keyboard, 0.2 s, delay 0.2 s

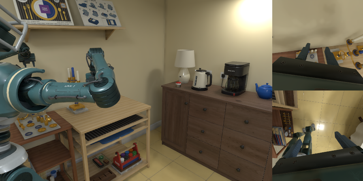R -186 287 853, 0 100 0, 88 0 -47, 110. L -873 214 1494, -27 71 65, 92 0 39, 50. Base. Camera 696, 0 28 96, 100 2 0

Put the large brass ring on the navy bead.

B -10 6 -0.1
